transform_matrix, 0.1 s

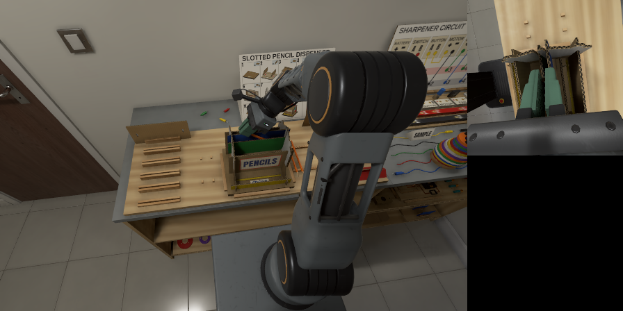R 467 53 231, 1 57 -82, 100 0 0, 6. Base. Head -8 55. Camera 12 156 753, 57 -8 -82, -14 -99 0
matrix: 0.002 1.000 0.005 0.467 0.819 -0.005 0.574 0.053 0.574 0.003 -0.819 0.231; gripper: 0.006
base: 0.000 0.000 0.000
head: -0.141 0.959

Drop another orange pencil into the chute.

matrix: 0.001 1.000 0.007 0.466 0.820 -0.005 0.572 0.053 0.572 0.005 -0.820 0.231; gripper: 0.021
head: -0.142 0.959
